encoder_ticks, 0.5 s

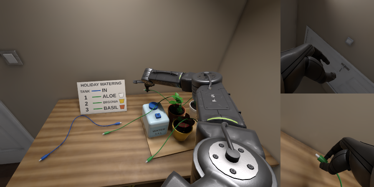R joints 78 70 -94 71 49 -55 73, 560 -598 125, 4 -9 -100, 60 -79 10, 3, tips 15 29 104, 13 50 105, 5 38 53, -8 36 47, -18 35 42. L joints -1 19 -1 132 10 -34 2, 532 211 251, 85 -4 -53, -51 20 -83, 14, tips 13 -21 105, 13 -58 105, 6 -37 62, -8 -33 55, -18 -34 49. Torso joints 801. Base. Head -46 37. Camera 113 -64 624, 55 -57 -61, -72 -70 0
2940,2839,974,2851,2601,1420,2876,3,15,29,104,13,50,105,5,38,53,-8,36,47,-18,35,42,2034,2261,2040,3549,2162,1661,2076,14,13,-21,105,13,-58,105,6,-37,62,-8,-33,55,-18,-34,49,801,0,0,2048,1525,2473

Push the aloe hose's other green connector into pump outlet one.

3033,3018,997,3092,2472,1293,2639,0,15,46,97,16,31,97,5,38,53,-8,36,47,-18,35,43,2034,2261,2040,3549,2162,1660,2076,14,13,-21,105,13,-59,106,6,-37,61,-8,-33,55,-18,-34,49,801,0,0,2048,1526,2473
